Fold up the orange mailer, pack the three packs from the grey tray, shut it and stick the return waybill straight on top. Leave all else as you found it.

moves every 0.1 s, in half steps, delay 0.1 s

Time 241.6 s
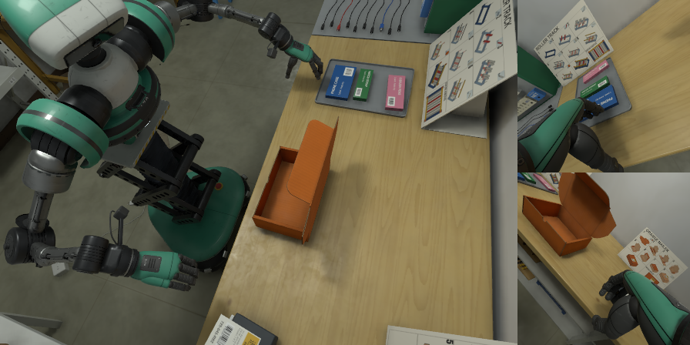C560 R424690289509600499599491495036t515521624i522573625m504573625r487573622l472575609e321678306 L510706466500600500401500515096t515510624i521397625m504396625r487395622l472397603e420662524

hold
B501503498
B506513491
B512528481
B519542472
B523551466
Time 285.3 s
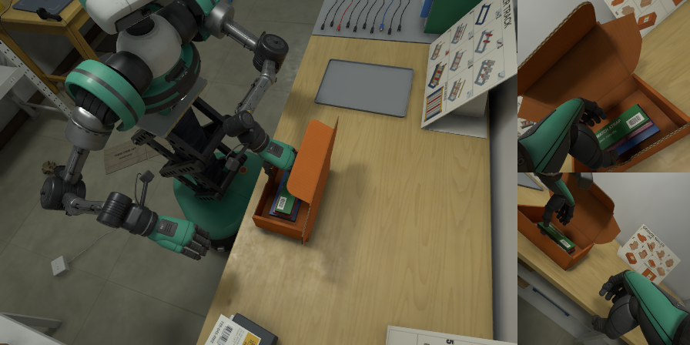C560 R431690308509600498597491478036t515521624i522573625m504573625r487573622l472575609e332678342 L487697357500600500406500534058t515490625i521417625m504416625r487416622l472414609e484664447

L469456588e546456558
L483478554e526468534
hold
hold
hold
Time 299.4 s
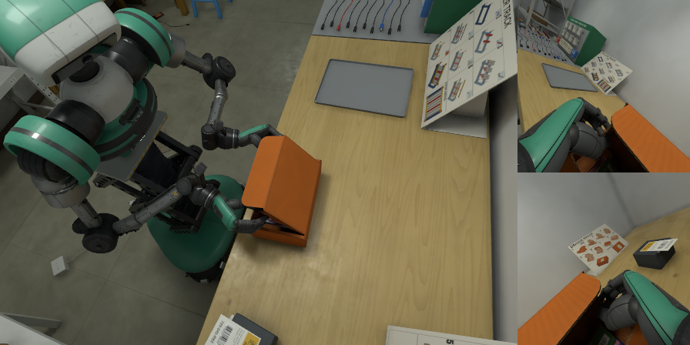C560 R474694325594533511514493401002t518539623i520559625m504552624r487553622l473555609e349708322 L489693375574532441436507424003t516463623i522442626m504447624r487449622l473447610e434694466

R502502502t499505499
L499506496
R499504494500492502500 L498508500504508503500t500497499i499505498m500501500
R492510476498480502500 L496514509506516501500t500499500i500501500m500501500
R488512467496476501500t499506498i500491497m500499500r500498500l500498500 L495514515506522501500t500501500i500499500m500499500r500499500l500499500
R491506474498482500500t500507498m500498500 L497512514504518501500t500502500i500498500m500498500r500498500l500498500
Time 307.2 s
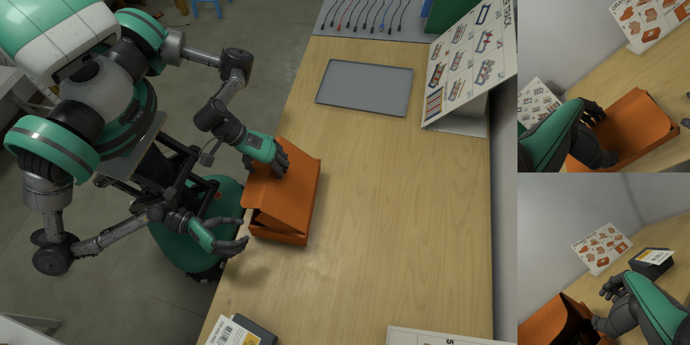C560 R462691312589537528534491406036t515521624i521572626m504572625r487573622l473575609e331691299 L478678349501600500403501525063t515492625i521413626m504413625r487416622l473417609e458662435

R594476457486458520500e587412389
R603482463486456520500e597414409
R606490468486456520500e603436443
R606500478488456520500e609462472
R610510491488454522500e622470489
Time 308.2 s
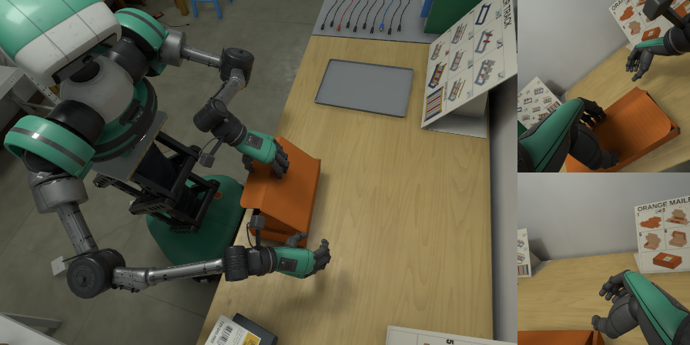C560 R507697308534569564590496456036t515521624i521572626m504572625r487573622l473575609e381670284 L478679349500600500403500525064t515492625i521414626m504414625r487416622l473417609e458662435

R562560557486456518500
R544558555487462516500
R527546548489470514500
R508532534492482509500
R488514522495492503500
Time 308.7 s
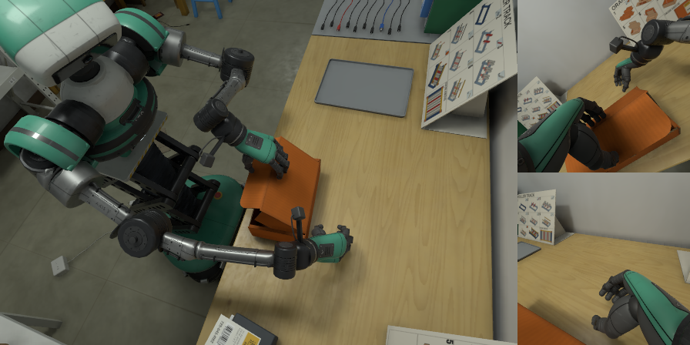C560 R518710319503578563599506487036t515521624i521572626m504572625r487573622l473575609e409664305 L478679349500600500403500525064t515492625i521414626m504414625r487416622l473417609e458662435

R473504511
R475498505
R483500503
R493500503
hold
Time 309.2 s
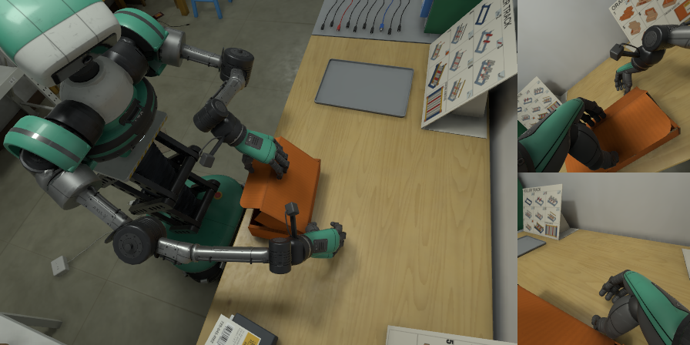C560 R514711322502579562599507488036t515522624i521572626m504572625r487573622l473575609e405667302 L478679349500600500403500525064t515492625i521414626m504414625r487416622l473417609e458662435

hold
hold
Rt500499500 L500500500
hold
R500498502t499499500
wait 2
R498500502
Rt501498500
hold
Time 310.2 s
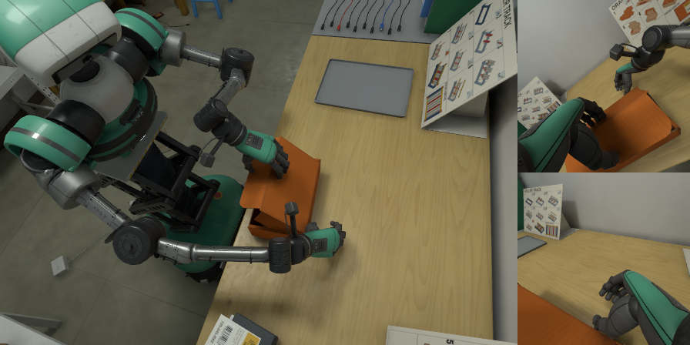C560 R514711322502579562599507489035t514522624i521572626m504572625r487573622l473575609e405667302 L478679349500600500403500525064t515493625i521414626m504414625r487416622l473417609e458662435

L498508502498500491500
R497500504 L491524504493500474500
L489536504491500464500
R495498503 L491542502490500466500
R498498502500500500500t501498501 L502540500493500474500
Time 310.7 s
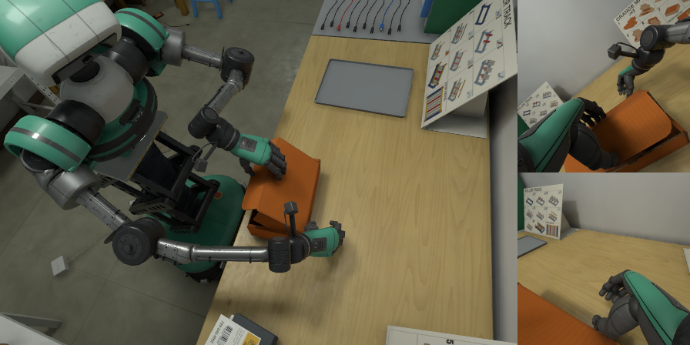C560 R513711323502579562599507489035t514522624i521572626m504572625r487573622l473575609e404668301 L478684350520598495405520524064t514493625i521414626m504414625r487416622l473417609e457666439

L509542498495500485500
R500500500t501497501 L511540496496500489500
L509542498496500489500e496510511
Rt501498500 L504538501496500487500t501499500
L500532502498500487500
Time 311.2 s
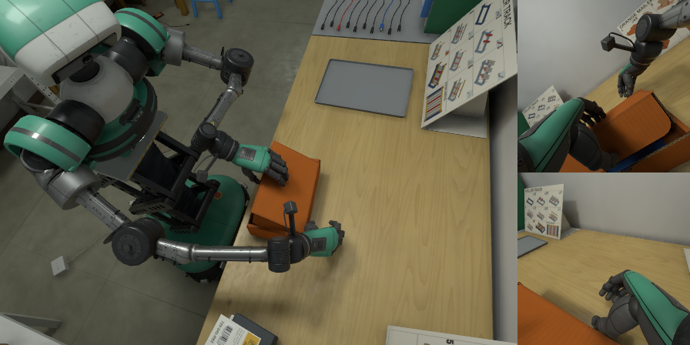C560 R513711323502579562599507489036t515521625i521572626m504572625r487573622l473575609e404668301 L480693349531595492408532524066t514495624i521414626m504414625r487416622l473417609e456669442

Rt501499499 L496528501
L496524501500500500500
L498520502501500506500
L496518501502500511500t501493500
L496516501504498513500t501490500i500502500r500501500
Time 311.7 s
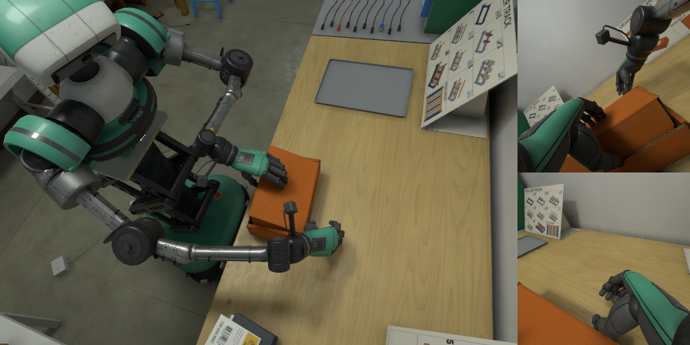C560 R513711323502579562599507489035t515522624i521572626m504572625r487573622l473575609e404668301 L479698349532594492409533524067t515496624i521414626m504413625r487416622l473417609e455671443

Rt501496501 Lt500491500m500502500
L500506500501500504500t500495500
Lt500497500i500501500m500502500
Rt500497500 Lt500498500
Rt500496500i500501500m500501500r500501500l500501500
L498504502503502507500t500499500m500501500
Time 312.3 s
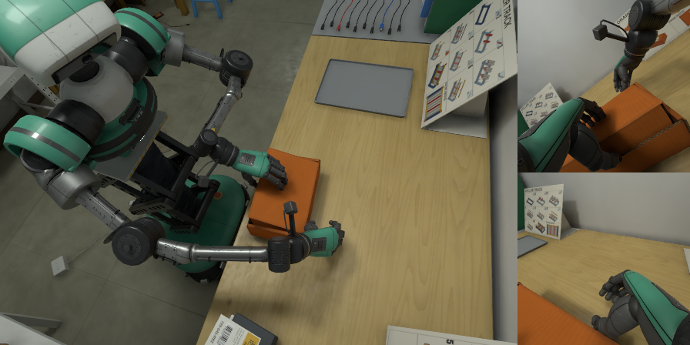C560 R513711323502578562599507489036t515521624i521572626m504572625r487573622l473575609e404668301 L478699349529595492408530524066t515494624i521414625m504412625r487417622l473417609e455672443

L495502503504502511500t500500501i500499500m500499500
L493506505504502511500t500501500m500499500r500498500l500498500
R500498500 L491510504t500502500i500498500m500498500r500497500l500497500
R503488494 L489518504t500503499i500498500m500498500r500497500l500497500
R507476487498500500500 L489520504t500506500i500495500m500496500r500494500l500495500
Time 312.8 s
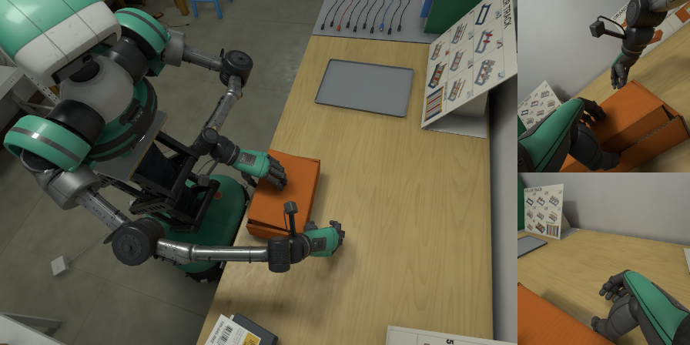C560 R513710322502578562599507489040t515518624i521573626m504573625r487574622l473575609e404667301 L476700350524597494406525525071t515495624i521410625m504408624r487414622l473414609e455672443

R504458468490506490500t500501500 L489524504t500510500i500490500m500490501r500487500l500487496
R498444449478514477500t500502500 L489524504t500513499i500487499m500486500r500482500l500484494
R476440436468522465500t500502500 L491526502i500489499m500485500
R455442438465524461500e394498416 L494522501i500493498m500489499
R433452448465524461500 L498520502i501496498m500494500
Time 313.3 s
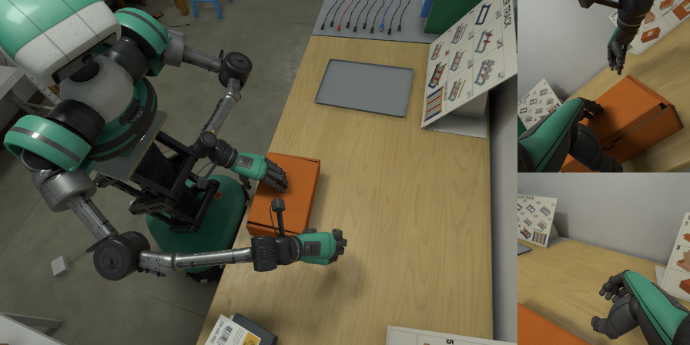C560 R511698310526586544596483477038t515520625i521573626m504573625r487574622l473575609e391666288 L474705351524597494407525525096t515510623i521394624m504389624r487395622l473397603e453675444

R419460456465524461500 L500516500i501499499m500498500l499500500
R403470463465524463500 Li501502501m501501501
R397476466465524463500 Li500506502m500504501
R392482467465522463500 L502492500i500508502m500505501
R394488467465522463500 L500480500i500508502m500506501e509488498
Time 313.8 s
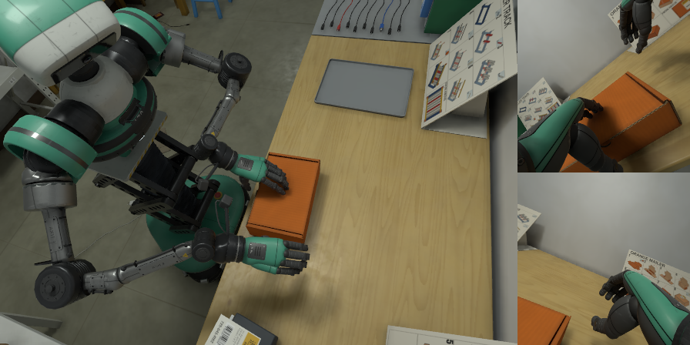C560 R491691299557581513580449469038t515520625i521573626m504573625r487574622l473575609e365668278 L474706351524597494406525525096t515510623i521395624m504388624r487395622l472397603e453675444

R396490468466522465500 L500466500i500510503m500505501e511482496
R396492468468522465500e390512519 L500454500i500501501m500504500
R399492466468522465500e395506526 L500448500i500495499
R401496466468522467500e404510534 L498448500i500493499
R413498467471522470500e417516539 L500450500
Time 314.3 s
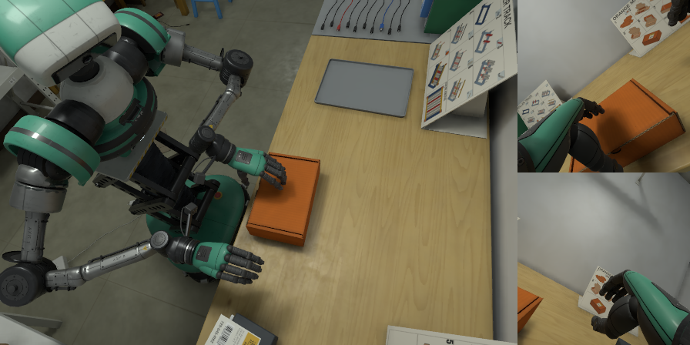C560 R464686290580556478552417477038t515520625i521573626m504573625r487574622l473575609e331671283 L474695351523597494406524525096t515510623i521398625m504396625r487395622l472397603e455670443

R430502470476518475500 L500458500
R454500475485512483500 L502468500
hold
R493502493498504498500 L500496500
hold
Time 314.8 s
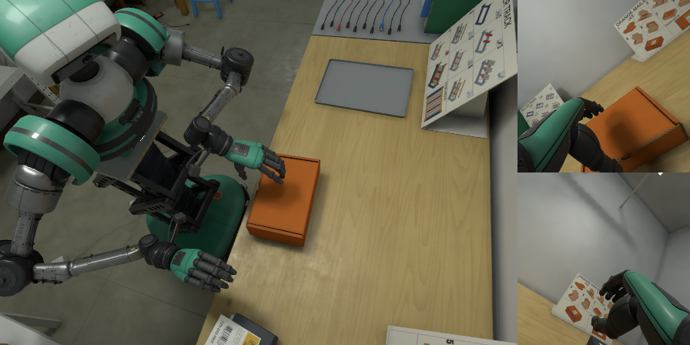C560 R454685285584542466539409483038t515520625i521573626m504573625r487574622l473575609e322673287 L474689351523597494406524525096t515510623i521396625m504396625r487395622l472397603e457668442

R498502498
hold
hold
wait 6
B499500499
B494495494
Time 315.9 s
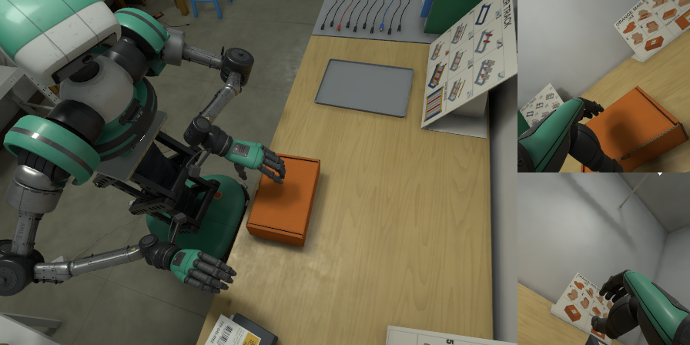C560 R454686285584542465539409483038t515520625i521573626m504573625r487574622l473575609e322674288 L474689351523597494406524525096t515510623i521396625m504396625r487395622l472397603e456668441

B486487485
B477479476
B471475471
B471474471
B476478476
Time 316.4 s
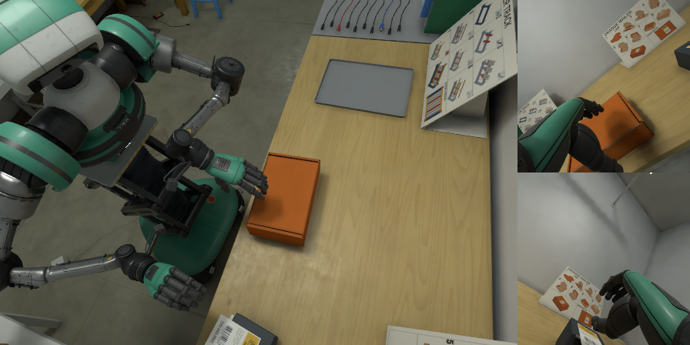C560 R434686274581542460537409480038t515520625i521573626m504573625r487574622l473575609e306674286 L459689338523597493408524532096t515510623i521396625m504396625r487395622l472397603e449668432

B485487485
hold
hold
hold
hold
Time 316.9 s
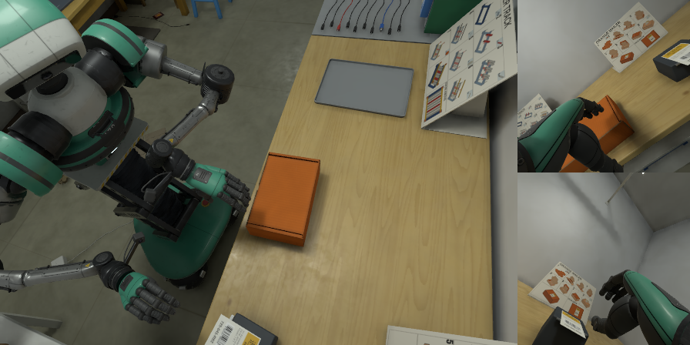C560 R424686270580542457537409479038t515520625i521573626m504573625r487574622l473575609e292674286 L451689333522597492409524535096t515510623i521396625m504396625r487395622l472397603e442668425

R494498497500500500500
R496498499
hold
hold
hold
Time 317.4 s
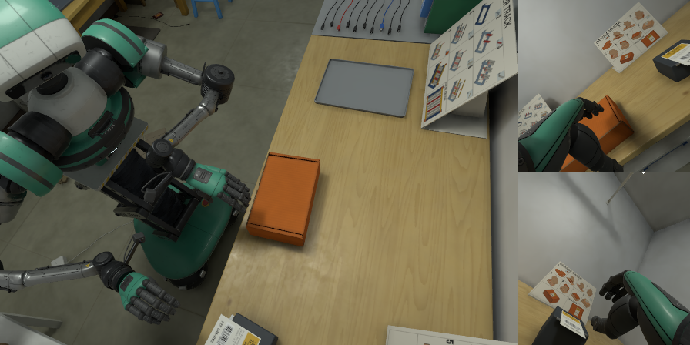C560 R423686269580542457537409479038t515520625i521573626m504573625r487574622l473575609e292673286 L450689333523597492409524535096t515510623i521396625m504396625r487395622l472397603e442668425

hold
hold
hold
hold
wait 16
R510544492
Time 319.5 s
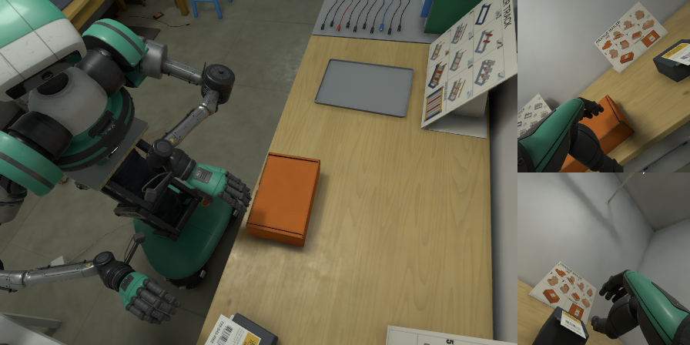C560 R423686269580542457537409479038t515520625i521573626m504573625r487574622l473575609e292674286 L450689333523597492409524535096t515510623i521396625m504396625r487395622l472397603e442668425

R524584482
R537596477
R544572474
R550548471
R555530470
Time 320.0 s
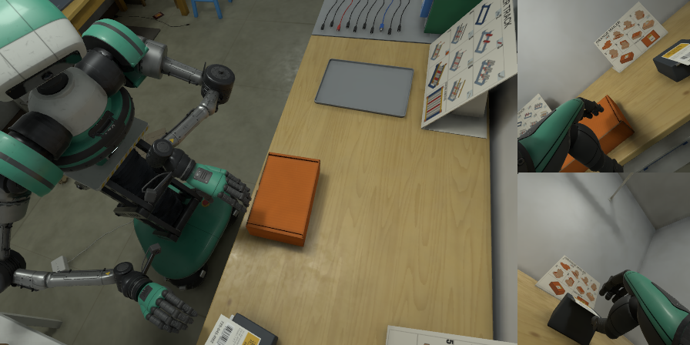C560 R431703264580542457537409480038t515520625i521573626m504573625r487574622l473575609e302687290 L450689333523597492409524535096t515510623i521396625m504396625r487395622l472397603e442668425

R552514471
R543504476
R532498482
R523498486
R512498492
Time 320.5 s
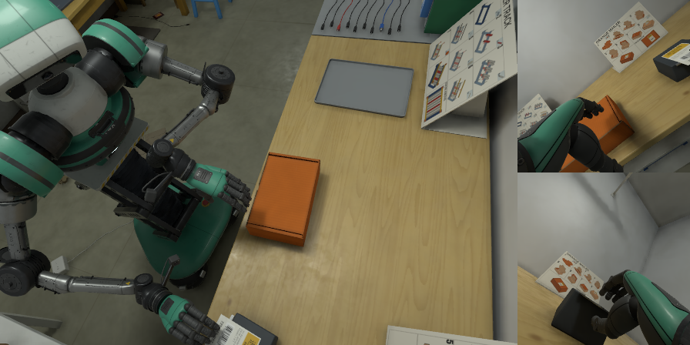C560 R442705258580542457537409480038t515520625i521573626m504573625r487574622l473575609e313691291 L450689333523597492409524535096t515510623i521396625m504396625r487395622l472397603e442668425

R505500497
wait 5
R498500500
hold
R498500498
hold
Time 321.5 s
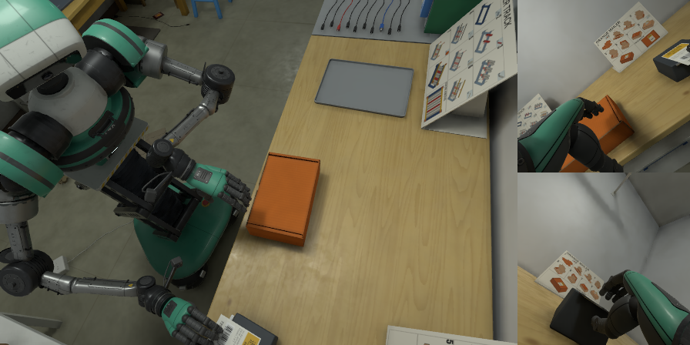C560 R443706257580542457537409480038t515520625i521573626m504573625r487574622l473575609e313691291 L450689333523597492409524535096t515510623i521396625m504396625r487395622l472397603e442668425

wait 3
Rt500505500i500494500m500495500r500495500l499496500
hold
Rt500505500i500494500m500495500r500495500l500496500
Rt500505500i500494500m500495500r500495500l500495500
Rt499504500i500494500m500495500r500495500l500495500
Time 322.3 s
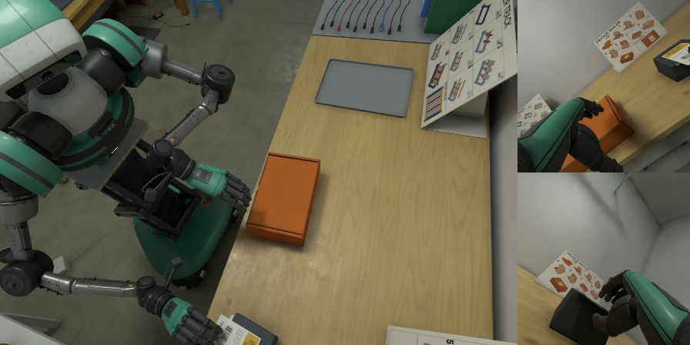C560 R443706257580542457537409480027t516525625i521567626m504568625r487568622l472571609e313691290 L450689333523597492409524535096t515510623i521396625m504396625r487395622l472397603e442668425

Rt499505500i500493500m500495500r500495500l500495500
Rt500505500i500493500m500495500r500495500l500494500
Rt500505500i500493500m500495500r500495500l500494500
Rt500505500i500493500m500494500r500494500l500494500
Rt500505500i500493500m500494500r500494500l500494500
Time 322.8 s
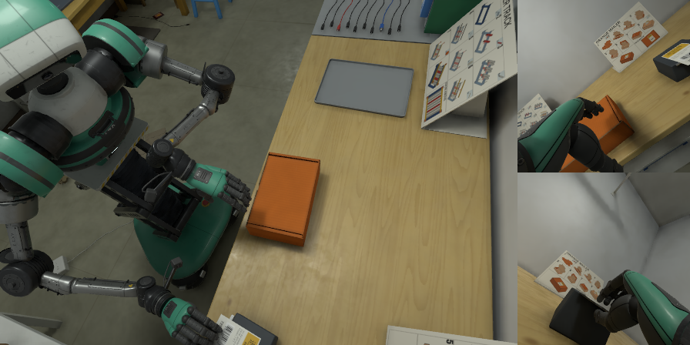C560 R443706257580542457537409480010t515533625i521556626m504559626r487560622l472562610e313691290 L450689333523597492409524535096t515510623i521396625m504396625r487395622l472397603e442668425

Rt500505500m500494500r500494500l500494500
Rt500505500i500498499m500494500r500494500l500494500
Rt500505500
Rt500504498i499494498m500499499r501494500l500494500
Rt501509496i499492497m500498498
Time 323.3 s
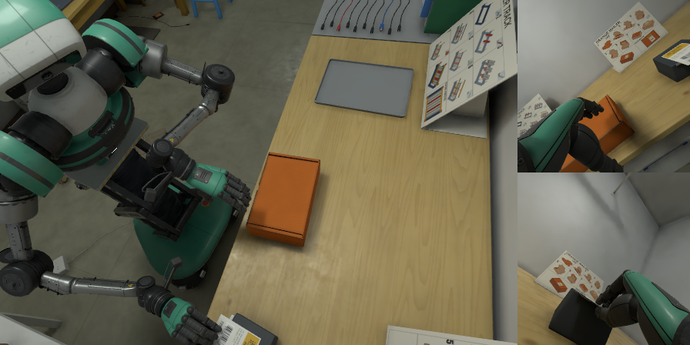C560 R443705257580542457537409480000t515537625i521552626m504552626r487551622l472553610e313691290 L450689333523597492409524535096t515510623i521396625m504396625r487395622l472397603e442668425

Rt502515494i499489496m500497497r501497499
Rr500497498
hold
R498502502m500499500r500498499
R495500505
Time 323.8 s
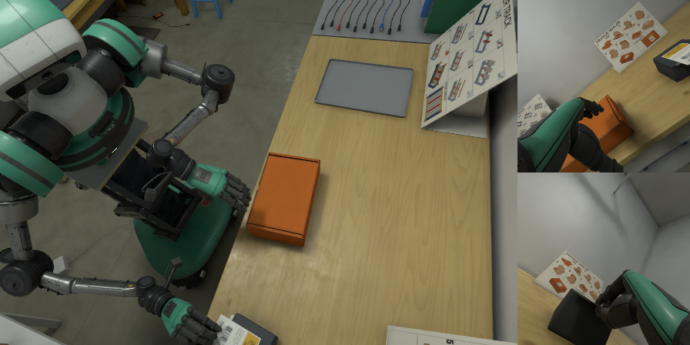C560 R443705257580542456537409480000t515538624i522550626m504551624r487549622l472549610e313691290 L450689333523597492409524535096t515510623i521396625m504396625r487395622l472397603e442668425

R491498506
R488494510
R486490511
R486492511
Rt501513495m501497499r501496498
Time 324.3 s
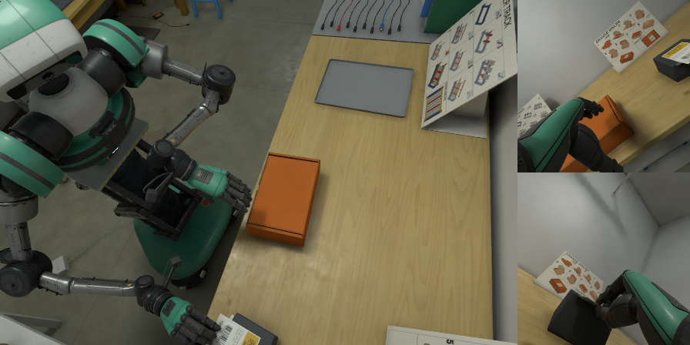C560 R442704258580542457537409480000t515539624i522550626m504552625r487550622l472549610e312690290 L450689332522597492409524535096t515510623i521396625m504396625r487395622l472397603e442668425

hold
R500500498
hold
hold
hold
